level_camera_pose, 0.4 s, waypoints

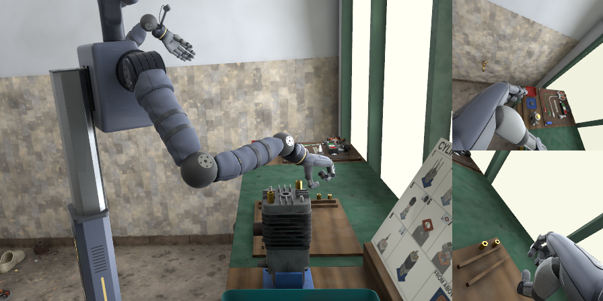R 288 468 1239, 26 96 4, 89 -26 37, 15, tips 17 26 106, 18 68 108, 6 44 74, -10 40 66, -21 39 60. L -158 21 1869, 82 54 -17, 1 -32 -95, 96, tips 15 12 123, 21 -106 124, 4 -106 125, -13 -107 122, -28 -104 102. Base. Camera 576, -2 26 97, 100 7 0
R572617560526596504589474537015t500500500i500500500m500500500r500500500l500500500 L461505717582554483501468405096t500500500i500500500m500500500r500500500l500500500 B500500500

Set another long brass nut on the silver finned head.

R583633582501600500579499561015t500500501m500500499
